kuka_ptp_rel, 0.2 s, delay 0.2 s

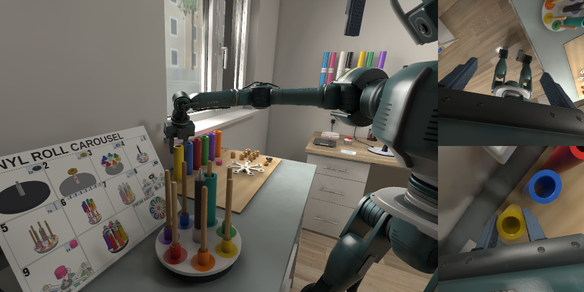R joints 84 51 -89 48 -108 83 -98, 564 -552 136, 3 -30 -95, -99 -12 1, 42. L joints 153 20 -121 79 -34 100 -133, 401 114 503, 0 0 -100, 0 -100 0, 110. Torso joints 426. Base. Camera 699 343 426, -31 -91 -29, -95 32 4

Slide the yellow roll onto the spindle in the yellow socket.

R: PTP_REL {A1 3.22, A2 1.58, A3 0.38, A4 5.48, A5 -0.34, A6 3.82, A7 0.27}
R: GRIP(37.5)
L: PTP_REL {A1 0.06, A2 -0.02, A3 0.03, A4 -0.18, A5 0.04, A6 0.18, A7 -0.06}
SET_torso({t1 -1.2})
